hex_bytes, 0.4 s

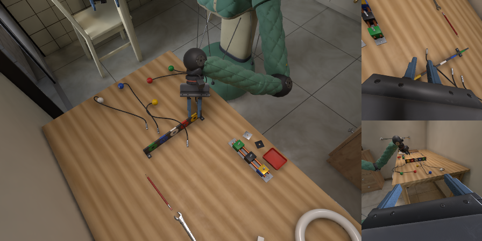R -458 695 1116, 35 16 -92, -91 -18 -38, 110. L -24 783 485, -7 74 -67, -100 -7 3, 26. Camera 1642, -9 86 50, 100 10 0

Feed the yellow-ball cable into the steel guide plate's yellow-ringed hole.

7FF8007FD7FF80080000082699B9B2A2C64E607C3E
